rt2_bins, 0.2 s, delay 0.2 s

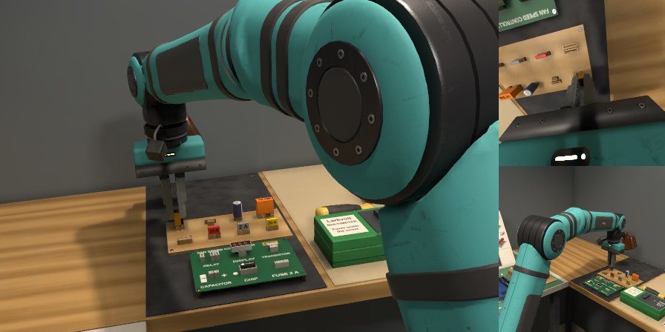R 879 -64 39, -1 0 -100, 34 94 0, 9. Camera 126 219 391, 82 -47 -33, -51 -86 -6

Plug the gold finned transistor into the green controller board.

0 107 117 135 128 128 80 254
